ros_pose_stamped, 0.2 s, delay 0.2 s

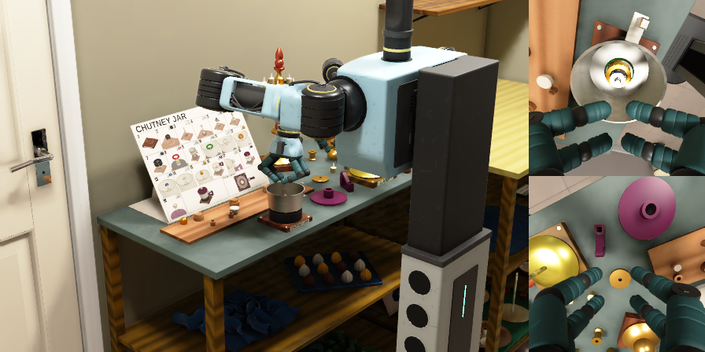R 451 -280 130, 0 0 -100, 38 92 0, 30, tips 18 -23 131, 19 23 131, -19 23 131, -19 -23 132. L 373 23 111, -2 21 -98, -95 -30 -4, 12, tips 19 16 107, 19 -13 107, -19 -12 106, -19 12 107. Base. Camera -919 1446 887, 64 -67 -36, -73 -69 -1
right_pose: {position: {x: 0.4514, y: -0.2805, z: 0.1298}, orientation: {x: -0.194, y: -0.981, z: -0.002, w: 0.000}}
right_gripper: {position: 0.0299}
right_thumb: {thumb_x: 0.0182, thumb_y: -0.0232, thumb_z: 0.1314}
right_index: {index_x: 0.0186, index_y: 0.0229, index_z: 0.1315}
right_middle: {middle_x: -0.0186, middle_y: 0.0229, middle_z: 0.1311}
right_ring: {ring_x: -0.0186, ring_y: -0.0229, ring_z: 0.1315}
left_pose: {position: {x: 0.3733, y: 0.0230, z: 0.1109}, orientation: {x: -0.803, y: 0.587, z: 0.071, w: 0.076}}
left_gripper: {position: 0.0122}
left_thumb: {thumb_x: 0.0186, thumb_y: 0.0156, thumb_z: 0.1075}
left_index: {index_x: 0.0186, index_y: -0.0128, index_z: 0.1067}
left_middle: {middle_x: -0.0186, middle_y: -0.0121, middle_z: 0.1065}
left_ring: {ring_x: -0.0186, ring_y: 0.0121, ring_z: 0.1069}
base: {forward: 0.0000, left: 0.0000, turn_left: 0.000}

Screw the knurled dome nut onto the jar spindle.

right_pose: {position: {x: 0.4515, y: -0.2805, z: 0.1297}, orientation: {x: -0.194, y: -0.981, z: -0.002, w: 0.000}}
right_gripper: {position: 0.0300}
right_thumb: {thumb_x: 0.0182, thumb_y: -0.0233, thumb_z: 0.1314}
right_index: {index_x: 0.0186, index_y: 0.0230, index_z: 0.1314}
right_middle: {middle_x: -0.0186, middle_y: 0.0230, middle_z: 0.1310}
left_pose: {position: {x: 0.3736, y: 0.0227, z: 0.1285}, orientation: {x: -0.802, y: 0.587, z: 0.073, w: 0.076}}
left_gripper: {position: 0.0163}
left_thumb: {thumb_x: 0.0187, thumb_y: 0.0162, thumb_z: 0.1093}
left_index: {index_x: 0.0186, index_y: -0.0162, index_z: 0.1088}
left_middle: {middle_x: -0.0186, middle_y: -0.0163, middle_z: 0.1087}
left_ring: {ring_x: -0.0186, ring_y: 0.0167, ring_z: 0.1089}
